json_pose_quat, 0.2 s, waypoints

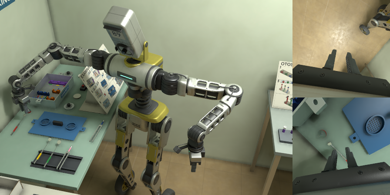R 343 -609 898, 0 0 -100, 8 100 0, 25. L 248 458 949, 1 0 -100, -85 -52 -1, 29. Base. Camera 1185 808 2105, -67 -43 -61, -53 85 -1
{"right": {"position": [0.343, -0.609, 0.898], "rotation": [0.002, -0.038, -0.999, 0.001], "gripper": 0.025}, "left": {"position": [0.248, 0.458, 0.949], "rotation": [0.004, -0.873, 0.488, -0.001], "gripper": 0.029}, "base": [0.000, 0.000, 0.000]}

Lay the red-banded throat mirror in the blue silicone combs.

{"right": {"position": [0.393, -0.609, 0.891], "rotation": [0.002, 0.101, -0.995, 0.002]}}
